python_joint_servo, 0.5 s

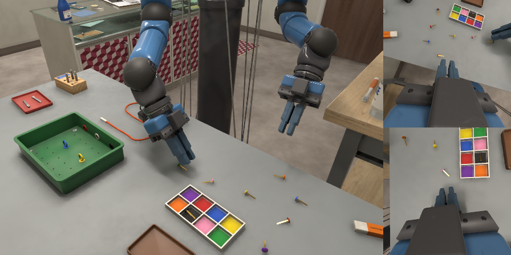R joints 2 3 87 31 -71 -62, 525 -121 45, 33 47 -82, 82 -58 0, 10. L joints -3 -11 109 23 -62 -35, 488 119 105, 56 -37 -74, -56 -83 0, 9. Torso joints 765. Camera 1058 -110 503, -82 0 -57, 0 100 1
right.servo_j([0.028, 0.048, 1.510, 0.534, -1.235, -1.082])
right.gripper.move(0.010)
left.servo_j([-0.048, -0.199, 1.900, 0.403, -1.080, -0.619])
left.gripper.move(0.009)
torso.move(0.765)

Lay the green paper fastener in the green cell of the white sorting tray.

right.servo_j([0.033, 0.032, 1.514, 0.539, -1.233, -1.102])
left.servo_j([-0.048, -0.199, 1.901, 0.402, -1.080, -0.618])
left.gripper.move(0.010)
